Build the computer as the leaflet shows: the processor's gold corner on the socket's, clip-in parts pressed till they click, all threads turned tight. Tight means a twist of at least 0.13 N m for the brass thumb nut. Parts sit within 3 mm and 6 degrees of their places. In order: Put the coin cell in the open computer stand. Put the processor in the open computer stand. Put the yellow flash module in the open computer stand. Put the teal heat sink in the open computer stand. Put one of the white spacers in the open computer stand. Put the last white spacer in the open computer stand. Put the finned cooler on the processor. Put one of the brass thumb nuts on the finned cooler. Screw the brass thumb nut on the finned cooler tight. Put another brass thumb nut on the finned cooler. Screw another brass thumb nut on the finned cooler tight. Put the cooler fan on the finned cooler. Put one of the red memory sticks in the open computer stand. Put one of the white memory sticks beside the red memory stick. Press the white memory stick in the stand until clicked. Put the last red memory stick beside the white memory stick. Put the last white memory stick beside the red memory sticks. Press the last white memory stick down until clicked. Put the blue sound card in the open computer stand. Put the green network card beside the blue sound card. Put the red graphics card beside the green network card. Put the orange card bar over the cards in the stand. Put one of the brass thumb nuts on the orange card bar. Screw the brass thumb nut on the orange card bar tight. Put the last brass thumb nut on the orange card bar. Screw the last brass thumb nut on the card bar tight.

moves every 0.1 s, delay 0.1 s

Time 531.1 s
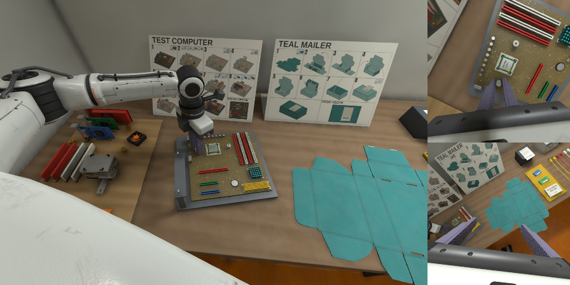C550 R580538277515591540570519431128e625511212 L486628346500600500560500420020e416553320

L500492500
L499478500
L496465499500498500500
L491458496500496500500
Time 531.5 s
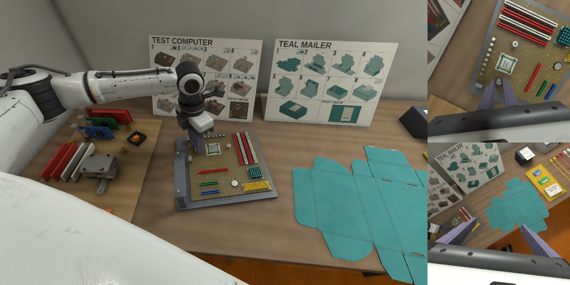C550 R580538277515591540570519431128e625511212 L486622346500600500561500421020e414550321

L482459494500494500500
L475465492500491500500
L470473490499489501540
L468480489499488501540
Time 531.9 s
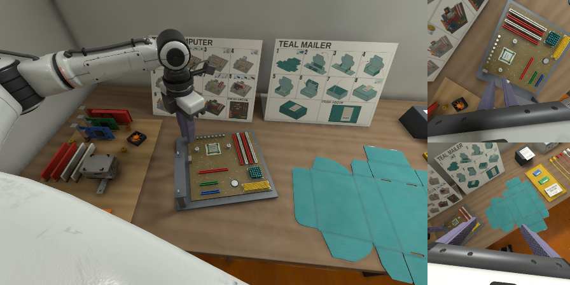C550 R580538277515591540570519431128e625511212 L477605343501600501569500428020e405544317

L466486488499487500540
L462489487500486500540
L457493485500484500540
L453496484499482500523
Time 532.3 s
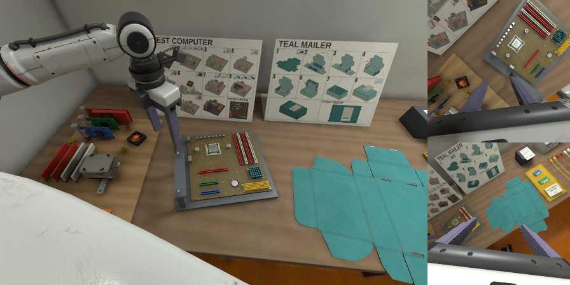C550 R580538277515591540570519431128e625511212 L461599338500600501583500443086e390541307

L451499484499482500500
L452500484499483501500
L455501485499483501500
L459502486500484500500
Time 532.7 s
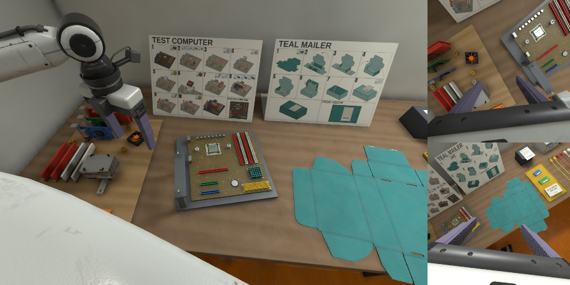C550 R580538277515591540570519431128e625511212 L441599331500600500595500467098e375536289

L461504487500486500500
L460505487499486500500
L463510488499487500500e487493463
L469517490500489501500
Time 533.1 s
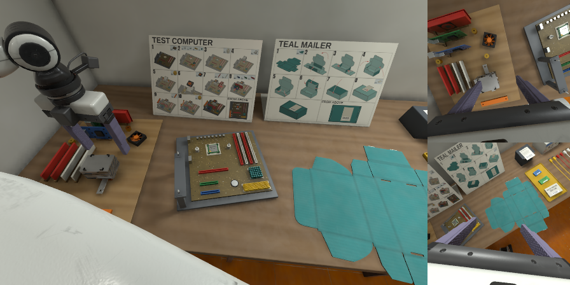C550 R580538277515591540570519431128e625511212 L425600326501600500599499487098e369532275

L480516494500492501500
L491508497
hold
hold
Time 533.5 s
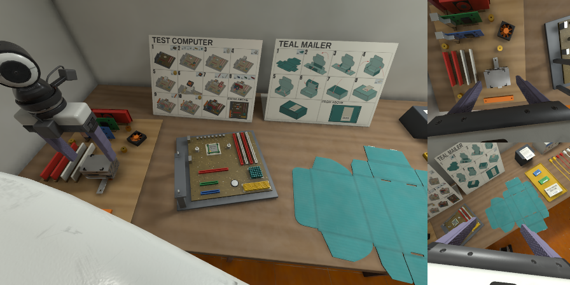C550 R580538277515591540570519431128e625511212 L416606323500600500600500499098e367530267

L499509501
L498518502500499500500
L498521502
L499519501
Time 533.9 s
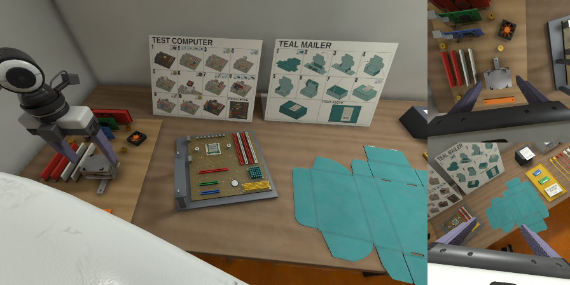C550 R580538277515591540570519431128e625511212 L415611324500600500600500500098e367530268

L500518500
L500516500
L500510500
hold
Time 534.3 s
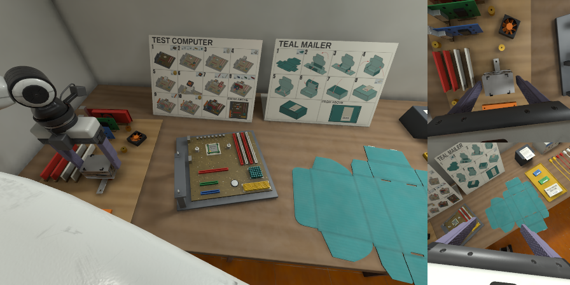C550 R580538277515591540570519431128e625511212 L415618324500600500600500500098e367530269

hold
L500499500500500500494
hold
hold
L500500500500500500494
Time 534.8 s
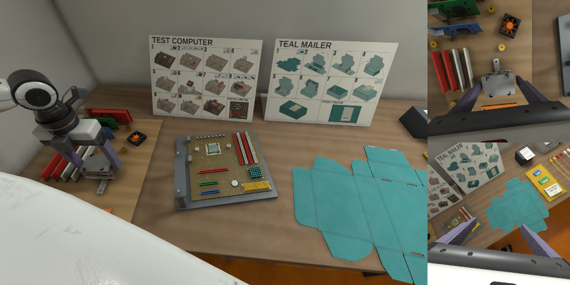C550 R580538277515591540570519431128e625511212 L415618324500600500600500500092e367530269

hold
L500500500500500500494
hold
L500500500500500500494
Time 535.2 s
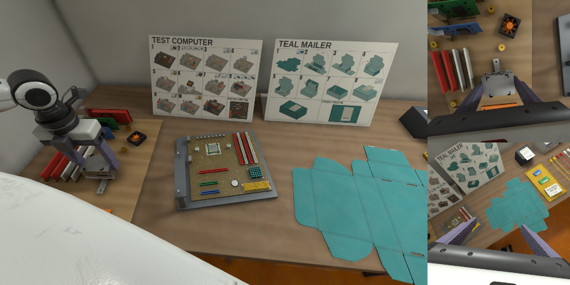C550 R580538277515591540570519431128e625511212 L415618324500600500600500500081e367530269

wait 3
L500500500500500500494
L500498500
L500488500
L500477500
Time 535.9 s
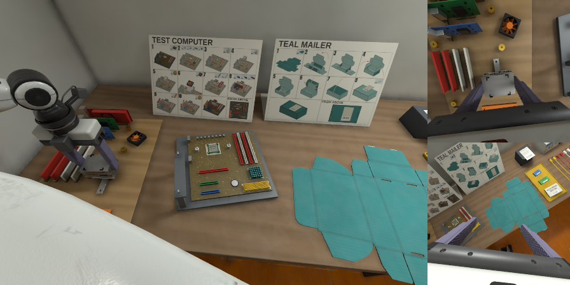C550 R580538277515591540570518431128e625511212 L415617324500600500600500500080e367530269

L500482500
L501492500
hold
hold
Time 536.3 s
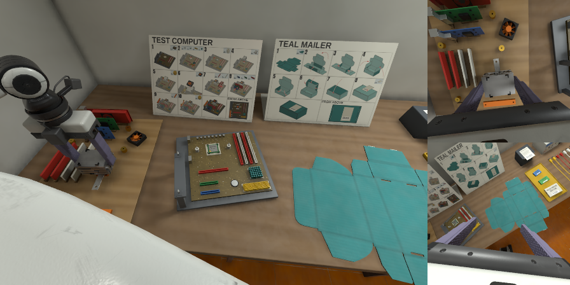C550 R580538277515591540570518431128e625511212 L415611324500600500600500500080e367530268

L500484500
L500468500
L503457500501502500500e499505497
L508454502500504500500
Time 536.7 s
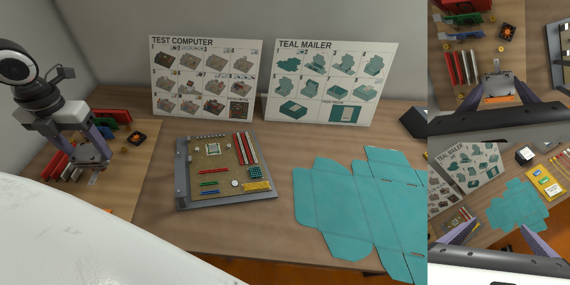C550 R580538277515591540570519431128e625511212 L416600324500600500600500499080e367531266

L518460505500509500500
L528472508500514501500
L539484512500519501500
L548492514500523500500
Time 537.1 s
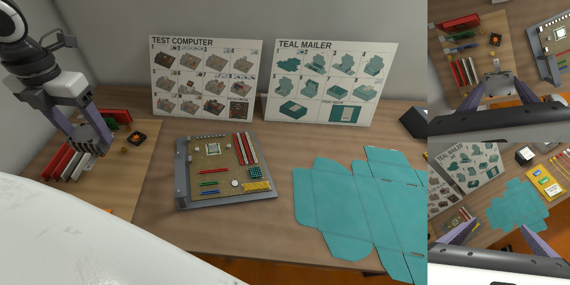C550 R580538277515591540570518431128e625511212 L427587327499600500598501479080e371533280

L553497515500525499500
L555499516500526499500
L556499516500527500500
L556499516501527500500
